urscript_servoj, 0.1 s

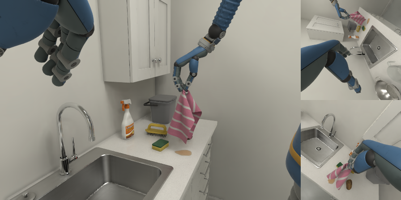R joints 149 -12 -9 125 -56 23 54, 626 -240 376, 0 0 -100, 99 17 0, 0, tips 31 77 195, 37 101 198, 7 80 199, -22 88 194. L joints 159 94 37 105 -66 -55 -88, 645 579 519, 70 12 -71, -17 98 0, 154, tips 26 18 196, 36 -165 199, 7 -168 200, -22 -169 194. Torso joints 561. Camera 336 738 550, 44 -87 -23, -89 -45 -2
servoj([2.5984, -0.2121, -0.1501, 2.1741, -0.9687, 0.3975, 0.9399]) # right
rq_move(255) # right
set_thumb([0.031, 0.077, 0.195]) # right
set_index([0.037, 0.101, 0.198]) # right
set_middle([0.007, 0.080, 0.199]) # right
set_ring([-0.022, 0.088, 0.194]) # right
servoj([2.7683, 1.6418, 0.6477, 1.8261, -1.1449, -0.9650, -1.5309]) # left
rq_move(0) # left
set_thumb([0.026, 0.018, 0.196]) # left
set_index([0.036, -0.165, 0.199]) # left
set_middle([0.007, -0.168, 0.200]) # left
set_ring([-0.022, -0.169, 0.194]) # left
set_torso([0.561])

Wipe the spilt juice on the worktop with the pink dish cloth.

set_thumb([0.030, 0.096, 0.186]) # right
set_index([0.037, 0.093, 0.196]) # right
set_middle([0.008, 0.072, 0.195]) # right
set_thumb([0.026, 0.017, 0.196]) # left
set_index([0.036, -0.167, 0.199]) # left
